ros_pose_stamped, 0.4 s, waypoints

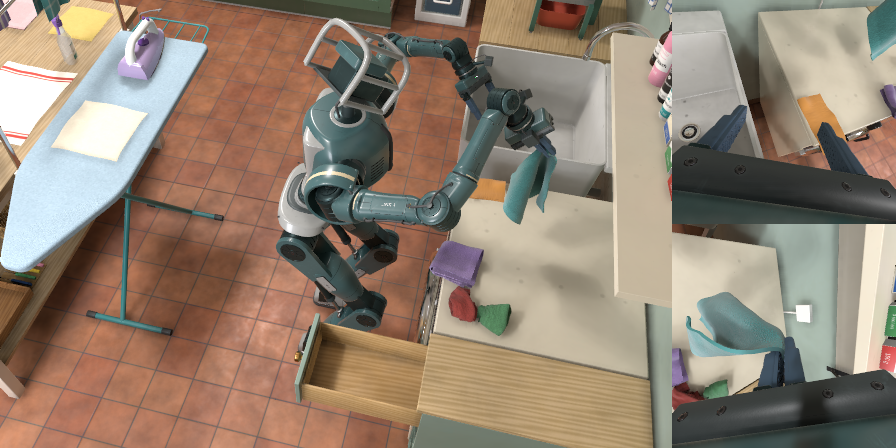R 565 -69 1260, 69 8 -72, 71 10 70, 4. L 417 301 1049, 64 -36 -67, -50 -87 0, 90. Base. Camera 304 -1331 2458, -14 60 -79, 97 23 0
right_pose: {position: {x: 0.5654, y: -0.0686, z: 1.2598}, orientation: {x: 0.609, y: 0.698, z: 0.278, w: 0.253}}
right_gripper: {position: 0.0038}
left_pose: {position: {x: 0.4165, y: 0.3008, z: 1.0487}, orientation: {x: 0.884, y: -0.236, z: 0.391, w: 0.102}}
left_gripper: {position: 0.0897}
base: {forward: 0.0000, left: 0.0000, turn_left: 0.000}

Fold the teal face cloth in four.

right_pose: {position: {x: 0.5654, y: -0.0685, z: 1.2599}, orientation: {x: 0.609, y: 0.698, z: 0.278, w: 0.253}}
right_gripper: {position: 0.0065}
